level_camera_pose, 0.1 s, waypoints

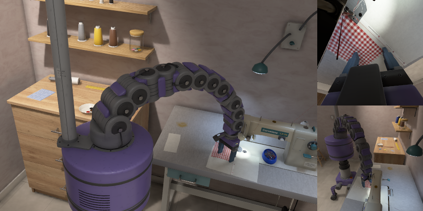R 416 940 1163, 0 100 0, 56 0 -83, 72. Base. Camera 953, 3 49 87, 100 -6 0
R604735541500600500556500417072 B500500500

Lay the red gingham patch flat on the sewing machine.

R604735540501600499555499417071
